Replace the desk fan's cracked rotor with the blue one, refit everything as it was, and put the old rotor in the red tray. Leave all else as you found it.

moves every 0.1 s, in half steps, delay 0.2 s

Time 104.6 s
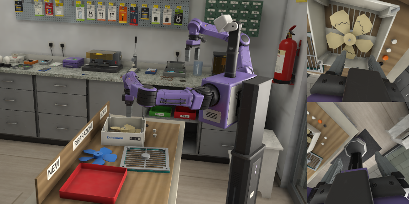C517 R564585750500600500566500575094e649554765 L467661677500600500502500600064e501604598

L501528494
hold
hold
hold
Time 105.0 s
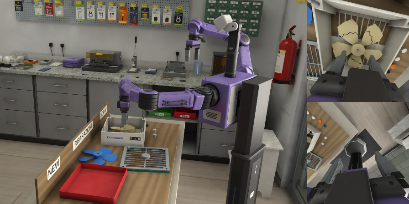C517 R564585750500600500566500575094e649554765 L464667672500600500502500600064e501606597

hold
L504516502500500500496
L504532502
L504550502
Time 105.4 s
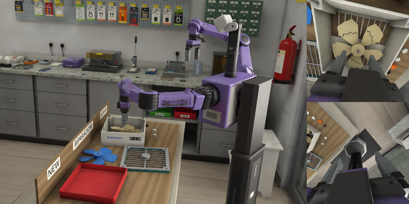C517 R564585750500600500566500575094e649554765 L464668672500600500502500600060e501606597

L504556500
L504548500
L504534500
hold
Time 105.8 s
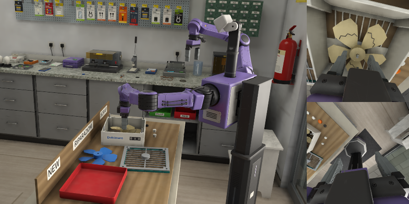C517 R564585750500600500566500575094e649554765 L464677673500600500502500600060e501608598

L504506500
hold
L504500500500500500460
L504500500500500500460
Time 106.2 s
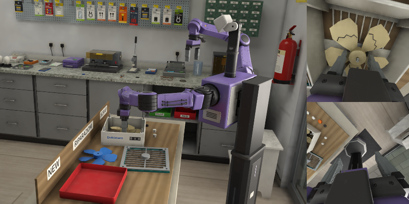C517 R564585750500600500566500575094e649554765 L464679673500600500502500600060e501608598

L504500502500500500460
L504500502500500500490
L504500500500500500490
L503500499500500500490
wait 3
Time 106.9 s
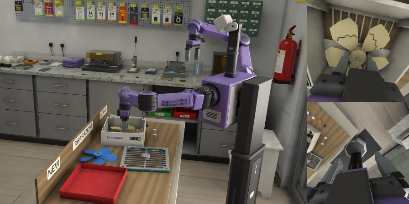C517 R564585750500600500566500575094e649554765 L464679673500600500502500600047e501608598

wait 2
L504480500e500504500
L504456500e501500498
L504422500e502492496
L504400497
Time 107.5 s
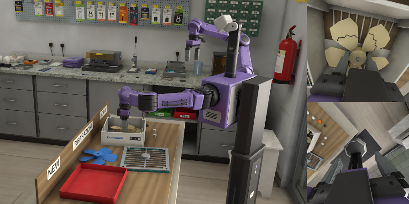C517 R564585750500600500566500575094e649555765 L464676672500600500502500600047e501608597

L500394473
L495406445
L490436409
L485464384
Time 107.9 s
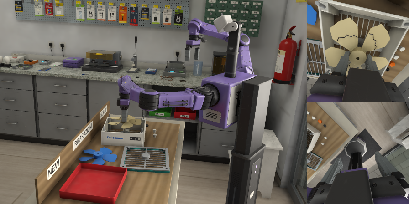C517 R564585750500600500566500575094e649554765 L463659668500600500502500600047e503605593

L483486370
L483494365
L484498366
L484500366
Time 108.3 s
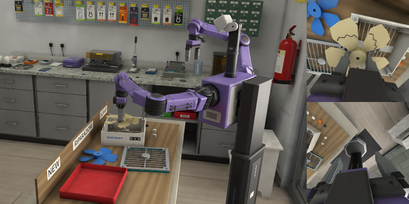C517 R564585750500600500566500575094e649554765 L460654646500600501502499600047e512608579

L484502366
L484502366
L484502366
L484502366
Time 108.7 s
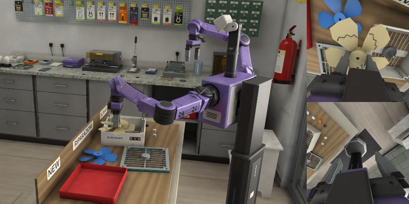C517 R564585750500600500566500575094e649554765 L456654622500600501502499600047e522613569

L484502366
L484502366
L483504368
L485506369
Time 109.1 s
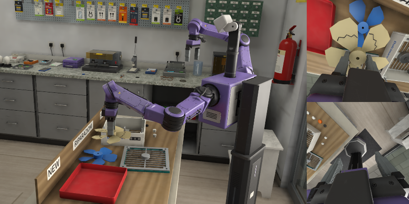C517 R564585750500600500566500575094e649554765 L452654598500600501502499600047e530617564

L485506369
L485506369
L485508369
L488512372
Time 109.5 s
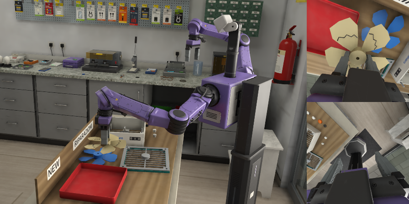C517 R564585750500600500566500575094e649554765 L448656574500600501502499600047e533619562

L489516379500500500500
L490518391
L493522417
L499522446
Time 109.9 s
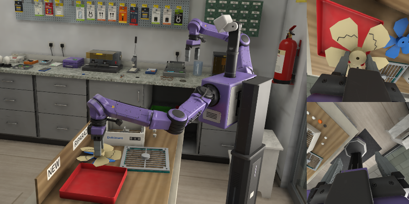C517 R564585750500600500566500575094e649554765 L445659551501600501502499600047e530618564

L505516476
hold
hold
hold
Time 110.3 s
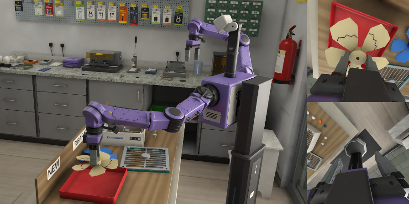C517 R564585750500600500566500575094e649554765 L444662543500600500502500600047e528617565

hold
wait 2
L509514509
L509528509
L509552509
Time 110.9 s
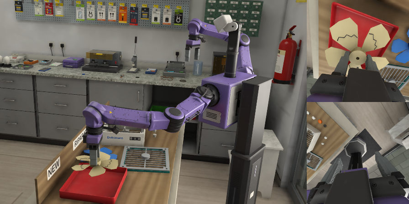C517 R564585750500600500566500575094e649554765 L443662543500600500502500600047e528617565

L511568510
L512582508
L514582509
L514572509
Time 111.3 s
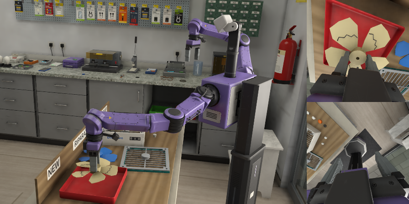C517 R564585750500600500566500575094e649554765 L443674544500600500502500600047e529619565

L514556509
L513540511
L515526510
hold
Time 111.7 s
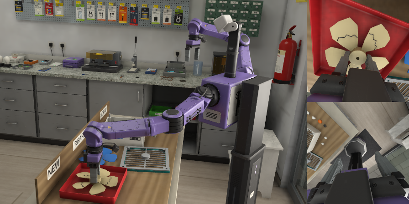C517 R564585750500600500566500575094e649554765 L443685544500600500502500600047e528619565

hold
L515502511
hold
hold
L515502511501500498515
